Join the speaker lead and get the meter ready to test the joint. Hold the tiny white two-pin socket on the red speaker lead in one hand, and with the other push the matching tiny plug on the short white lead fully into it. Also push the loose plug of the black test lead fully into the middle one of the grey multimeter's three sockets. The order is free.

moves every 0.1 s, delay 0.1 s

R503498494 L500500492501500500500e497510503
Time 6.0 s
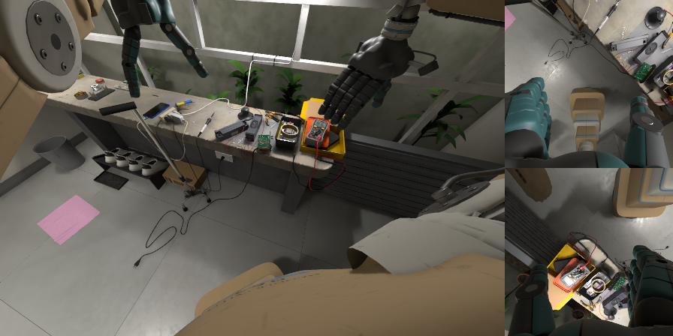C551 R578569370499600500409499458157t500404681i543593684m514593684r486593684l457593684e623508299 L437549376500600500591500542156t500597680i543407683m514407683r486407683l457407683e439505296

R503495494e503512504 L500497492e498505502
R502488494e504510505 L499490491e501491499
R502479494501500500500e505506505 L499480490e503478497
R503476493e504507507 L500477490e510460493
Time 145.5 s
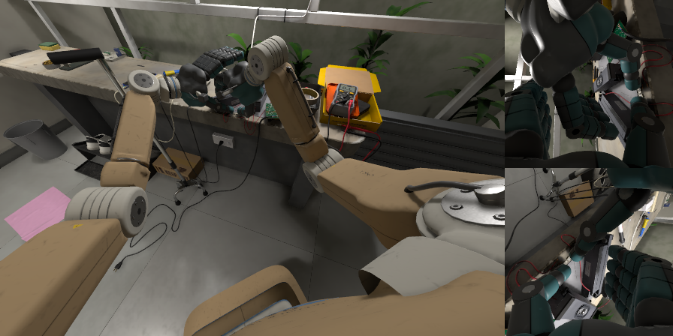C552 R485582401460569560452428550069t500451680i543546684m514546684r486546684l457546684e556595321 L481571401578520559489598481156t500597680i543407684m514407684r486407684l457407684e435578281

hold
hold
R498498499 Lt500503499
hold
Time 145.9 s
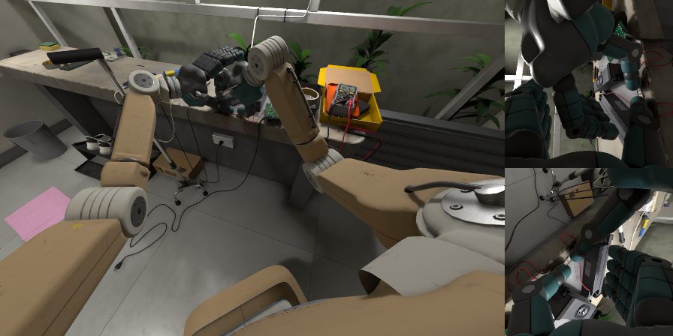C552 R485582401460569560452428550069t500451680i543546684m514546684r486546684l457546684e556595321 L481571401578520559490598481156t500597681i543407684m514407684r486407684l457407684e435578281

R497499499
hold
R498499500 L500499498
R498498500
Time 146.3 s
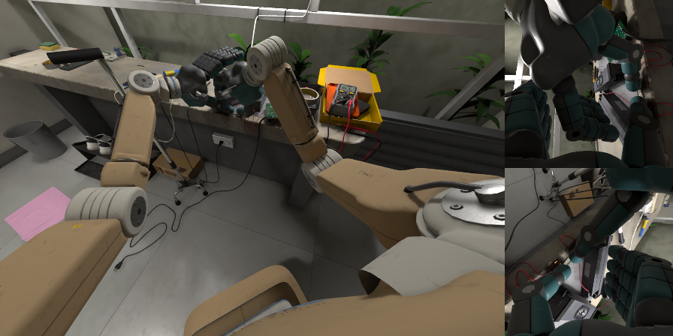C552 R484582401460569560452428550069t500451680i543546684m514546684r486546684l457546684e555595321 L481571401578520559490598481156t500596681i543407684m514407684r486407684l457407684e435578281

R497498500 Lt500503498
hold
R498499499
R498499499
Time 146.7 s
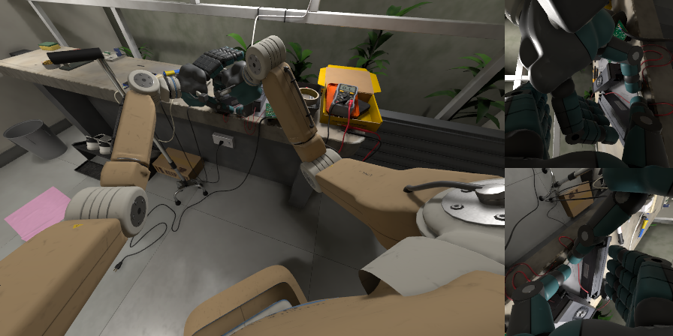C552 R483582401460569560452428550069t500451680i543546684m514546684r486546684l457546684e554595321 L481571401578520559489598481156t500596680i543407684m514407684r486407684l457407684e435578281

hold
R498499500
R497499500
Rt500499501
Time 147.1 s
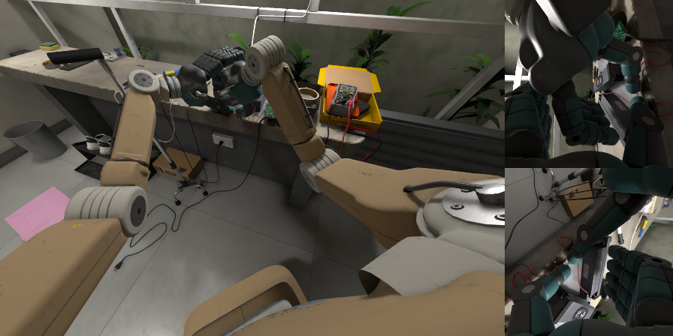C552 R483582401460569560451428550070t500451680i543546684m514546684r486546684l457546684e553595322 L481571401578520559489598481156t500597680i543407684m514407684r486407684l457407684e435578281

hold
Rt500500501
hold
hold
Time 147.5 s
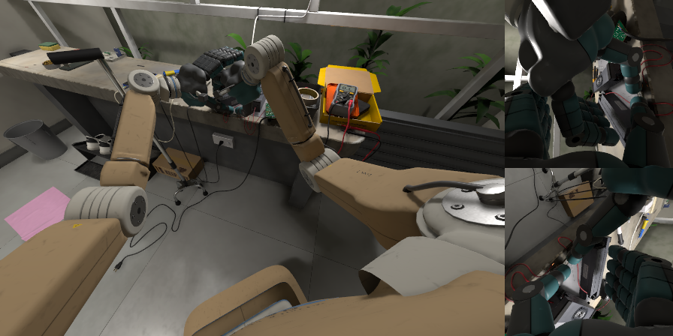C552 R483582401460569560451429550070t500450681i543546684m514546684r486546684l457546684e553595322 L481571401578520559489598481156t500597680i543407684m514407684r486407684l457407684e435578281

R499499499
R500499499
R501499499
R502499498
R502499498t500500499
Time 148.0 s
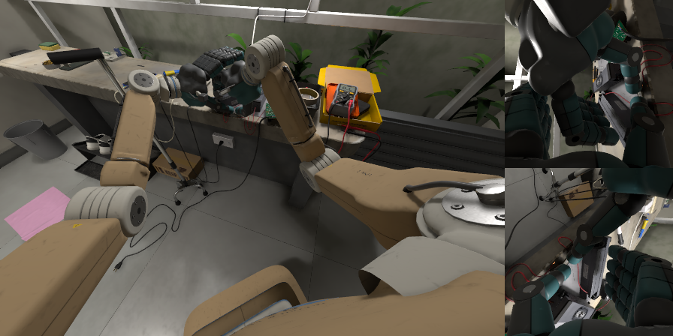C552 R483582401460569560451428550069t500451681i543546684m514546684r486546684l457546684e553595322 L481571401578520559489597481156t500597680i543407684m514407684r486407684l457407684e435578281

R502499499
R502499499 Lt500502499
R502498499
hold
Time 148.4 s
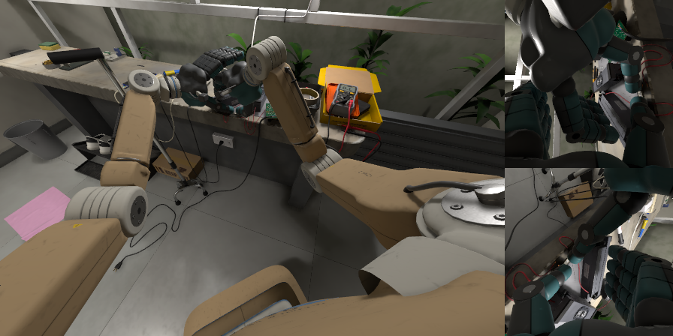C552 R484582401460569560452428550068t500453680i543546684m514546684r486546684l457546684e555595321 L481571401578520559489598481156t500597680i543407684m514407684r486407684l457407684e436578281

R501498499
Rt500497501
hold
hold
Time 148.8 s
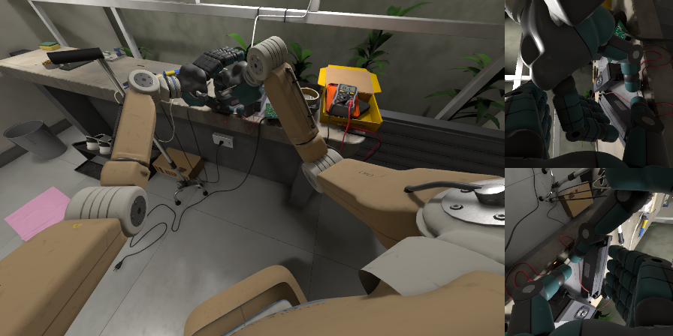C552 R484582401460569560452428550068t500452680i543546684m514546684r486546684l457546684e555595321 L481571401578520559489597481156t500596680i543407684m514407684r486407684l457407684e436578281

Rt500497500
hold
R500497499 L500497497
R500495499t500497500 L500494497
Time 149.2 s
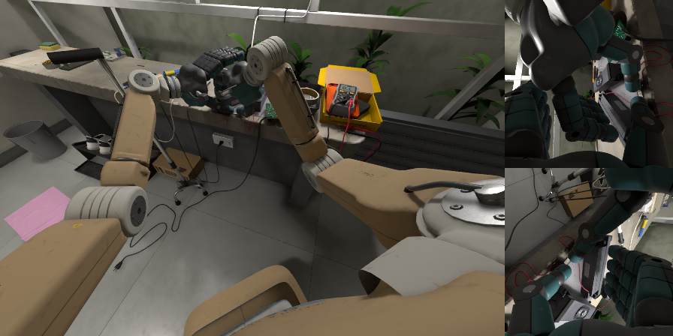C552 R484582401460569560452428550068t500452680i543546684m514546684r486546684l457546684e555595321 L481571401578520559489597481156t500596680i543407684m514407684r486407684l457407684e436578281

R500492499 L500490498
R499489498 L499487497500500500500t500501500
R499487496t500500501 L495484495499499501500t500499501
R500486495500500501500t500501500 L490484492498499501500
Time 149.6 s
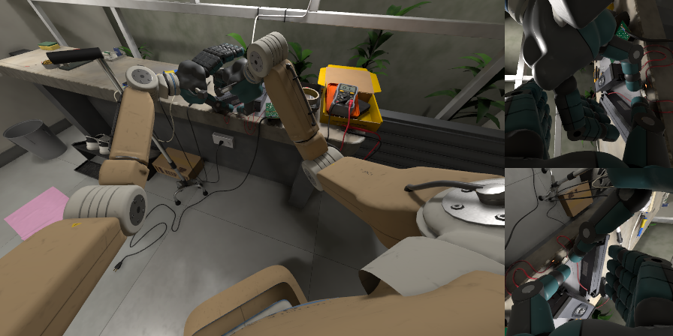C552 R484581401460569560452428550070t500450680i543546684m514546684r486546684l457546684e555593322 L481569401578520559489597480156t500598679i543407684m514407684r486407684l457407684e435577281

R501485494 L485484489497499502500
R503485493501500502500t500498500i500503500m500503500r500503500l500503500 L482486486496499502500
R504485492501499502500t500492500i500509500m500509500r500509500l500509500 L480486485496499503500
R504486492501499502500t500486500i500514500m500514500r500514500l500514500 L480487486496499503500
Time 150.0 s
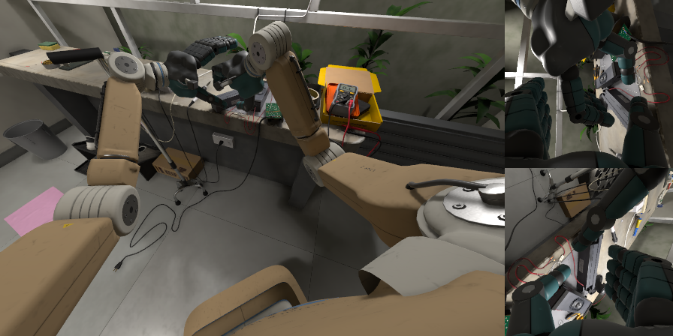C552 R485575399459568561453427550071t500450681i543546684m514546684r486546684l457546684e556591324 L475562397576525559487596476156t500597680i543407684m514407684r486407684l457407684e431577281

R504485492501499502500t500482500i500517500m500517500r500517500l500517500 L480486486496499503500
R504486491t500480500i500518500m500518500r500518500l500518500 L479486486495499503500
R504485492500500502500t500480500i500517500m500517500r500517500l500517500 L479486486495499503500
R503485492501500502500t500479500i500518500m500518500r500518500l500518500 L480486486495499502500
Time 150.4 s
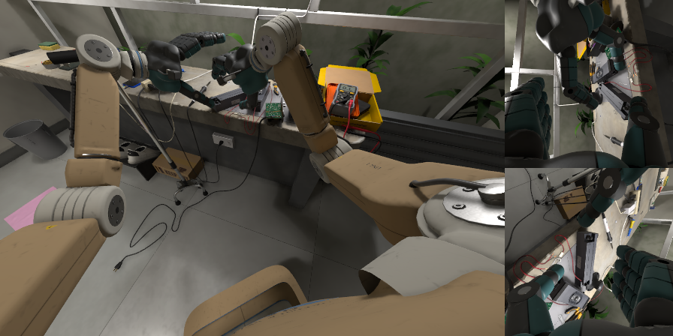C552 R487569396456566561455425548104t500434681i543565684m514565684r486565684l457565684e561589326 L466557391574533559483593469156t500597680i543407684m514407684r486407684l457407684e425575280

R504486492501499502500t500479500i500517500m500517500r500517500l500517500 L480487486495499502500
R504485491501499502500t500480499i500518499m500518499r500518499l500518499 L479487486496499503500
R505485492500499502500t500487499 L479487486496499503500
R504485492500499502500i500506500m500506500r500506500l500506500 L480487486496499503500
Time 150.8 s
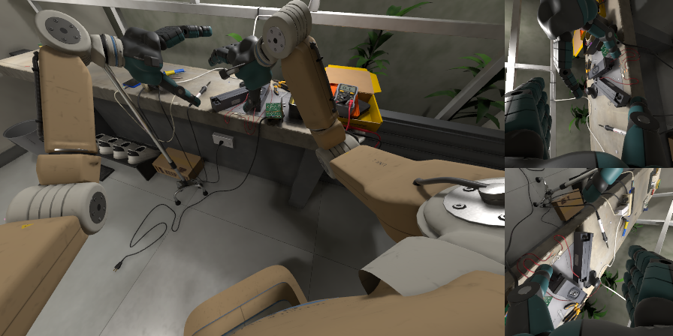C552 R489563393453564562457423547151t500411681i543587684m514587684r486587684l457587684e565586328 L457552386571540558480590462156t500597680i543407684m514407684r486407684l457407684e418572279

R504486492501500502500i500502500m500502500r500502500l500502500 L484489489496499502500
R504485491501500502500 L489492492497499502500
R504485492501499502500 L494495495
R504485492501499502500
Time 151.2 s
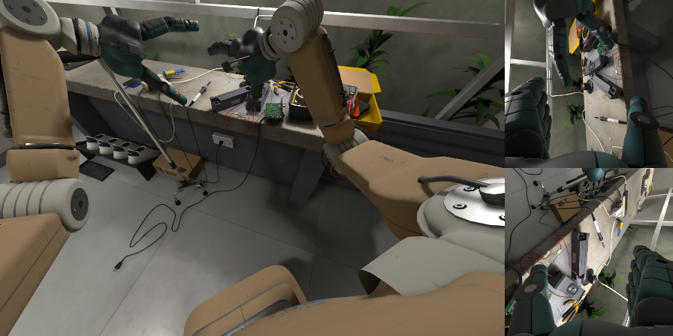C552 R491558390451561562459421546157t500404680i543593684m514593684r486593684l457593684e570583329 L450549381568546557478587456156t500597680i543407684m514407684r486407684l457407684e413568278

R504485492501499502500
R504485492500499502500
R503488493500499502500
R502491494
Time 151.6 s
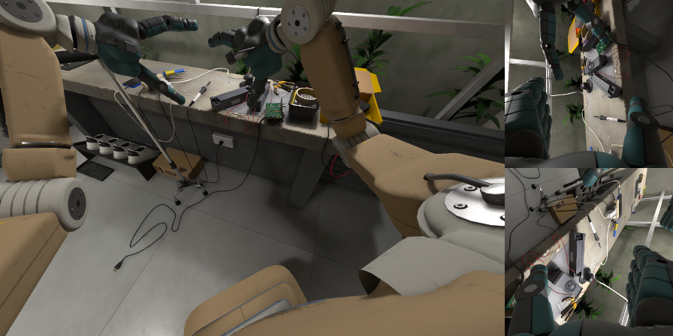C552 R492552387449559562461420545157t500404680i543593684m514593684r486593684l457593684e575578331 L450548381568546557478587456156t500597680i543407684m514407684r486407684l457407684e412568278

R501495496
L499498498
hold
hold
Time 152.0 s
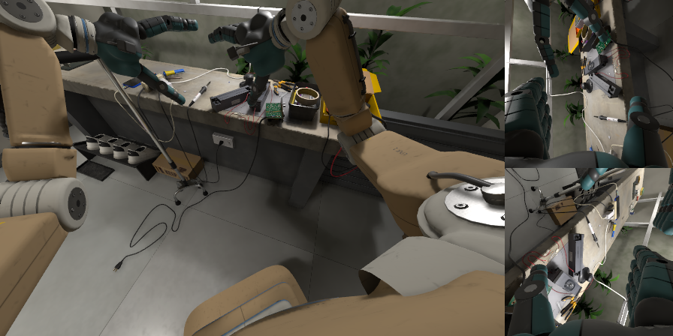C552 R493550385448559562462419545157t500404680i543593684m514593684r486593684l457593684e577576331 L450548381568546557478587456156t500597681i543407684m514407684r486407684l457407684e412568278

hold
hold
hold
hold
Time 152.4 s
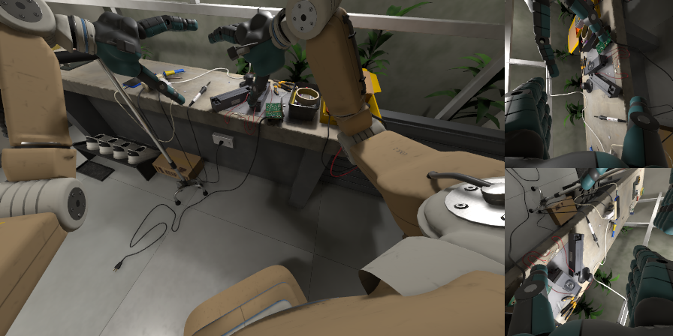C552 R493550385448559562462419545157t500404680i543593684m514593684r486593684l457593684e577576331 L450548381568546557478587456156t500597681i543407684m514407684r486407684l457407684e412568278

hold
hold
hold
hold
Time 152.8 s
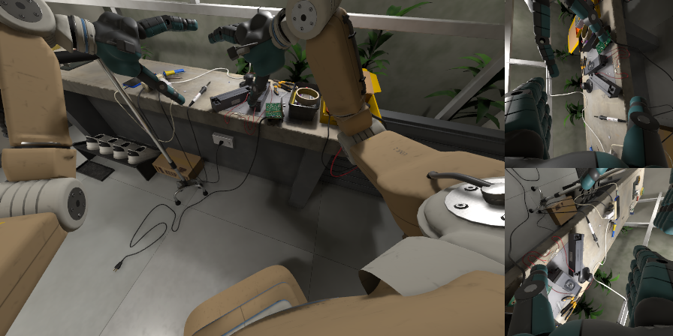C552 R493550385448559562462419545157t500404680i543593684m514593684r486593684l457593684e577576331 L450548381568546557478587456156t500597681i543407684m514407684r486407684l457407684e412568278

done
